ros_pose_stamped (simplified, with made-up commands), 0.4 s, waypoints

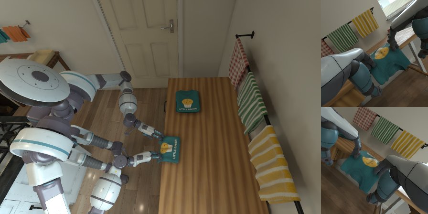R 526 -81 778, 40 12 -91, 88 24 42, 80, tips 21 8 154, 30 108 155, 6 108 154. L 529 80 777, 42 -11 -90, -87 23 -43, 80, tips 21 -8 153, 30 -108 154, 6 -108 154. Base. Camera 738 -410 1886, -15 57 -81, 99 9 -12
right_pose: {position: {x: 0.5261, y: -0.0808, z: 0.7780}, orientation: {x: 0.591, y: 0.778, z: 0.172, w: 0.125}}
right_gripper: {position: 0.0796}
right_thumb: {thumb_x: 0.0209, thumb_y: 0.0078, thumb_z: 0.1535}
right_index: {index_x: 0.0298, index_y: 0.1078, index_z: 0.1547}
right_middle: {middle_x: 0.0056, middle_y: 0.1078, middle_z: 0.1543}
left_pose: {position: {x: 0.5289, y: 0.0799, z: 0.7774}, orientation: {x: -0.596, y: 0.772, z: -0.173, w: 0.136}}
left_gripper: {position: 0.0802}
left_thumb: {thumb_x: 0.0210, thumb_y: -0.0076, thumb_z: 0.1533}
left_index: {index_x: 0.0299, index_y: -0.1084, index_z: 0.1544}
left_middle: {middle_x: 0.0060, middle_y: -0.1079, middle_z: 0.1542}
base: {forward: 0.0000, left: 0.0000, turn_left: 0.000}

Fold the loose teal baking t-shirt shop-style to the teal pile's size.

right_pose: {position: {x: 0.5345, y: -0.0806, z: 0.7795}, orientation: {x: 0.592, y: 0.778, z: 0.172, w: 0.125}}
right_gripper: {position: 0.0814}
right_thumb: {thumb_x: 0.0210, thumb_y: 0.0077, thumb_z: 0.1535}
right_index: {index_x: 0.0291, index_y: 0.1097, index_z: 0.1546}
right_middle: {middle_x: 0.0055, middle_y: 0.1098, middle_z: 0.1546}
left_pose: {position: {x: 0.5374, y: 0.0797, z: 0.7789}, orientation: {x: -0.597, y: 0.772, z: -0.173, w: 0.135}}
left_gripper: {position: 0.0830}
left_thumb: {thumb_x: 0.0210, thumb_y: -0.0075, thumb_z: 0.1533}
left_index: {index_x: 0.0289, index_y: -0.1082, index_z: 0.1544}
left_middle: {middle_x: 0.0058, middle_y: -0.1126, middle_z: 0.1546}
base: {forward: 0.0002, left: 0.0000, turn_left: 0.000}
